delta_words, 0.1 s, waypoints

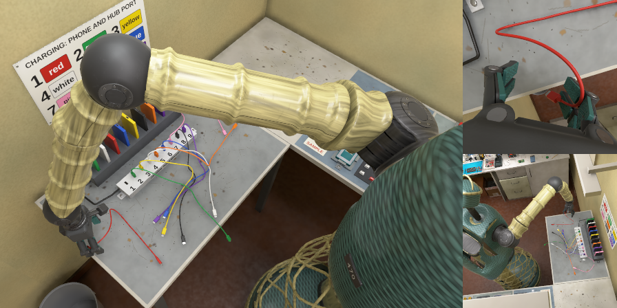R -342 1065 356, 7 100 2, 28 0 -96, 85. Camera 1117, 6 84 53, 100 -7 0

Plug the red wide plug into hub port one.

R right 1 tipaway 0
